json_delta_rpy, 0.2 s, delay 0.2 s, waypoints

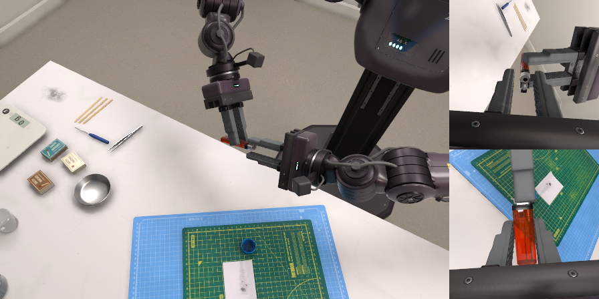R 499 -254 170, 53 58 -62, 83 -22 51, 22. L 510 -211 177, -5 -94 -33, -55 -25 80, 22. Camera 894 -86 765, -50 -25 -83, -49 87 3

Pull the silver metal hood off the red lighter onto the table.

{"right": {"position": {"x": 0.3, "y": 0.4, "z": 0.1}, "grip": 0.00}, "left": {"position": {"x": 0.0, "y": 0.0, "z": 0.1}, "rotation": {"roll": 0.0, "pitch": 0.0, "yaw": 0.1}, "grip": 0.00}}
